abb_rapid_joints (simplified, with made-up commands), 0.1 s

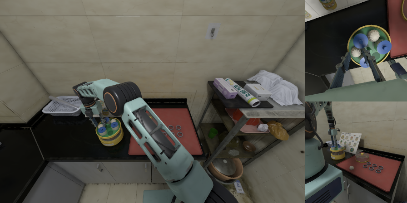R joints -40 60 14 55 -13 66 54, 483 481 155, 0 0 -100, -2 -100 0, 45. Torso joints 384. Base. Camera 4 133 764, 75 -2 -66, -2 -100 0
MoveAbsJ [-40.5,60.1,13.7,54.8,-12.9,66.4,54.1], v10, fine, tool0;
g_MoveTo 44.9;
Set_torso [384.1];
Set_base [0.0,0.0,0.0];

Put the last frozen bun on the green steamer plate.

MoveAbsJ [-40.4,58.0,13.9,54.4,-12.5,68.9,53.8], v150, fine, tool0;
Set_base [-0.1,-0.2,0.0];
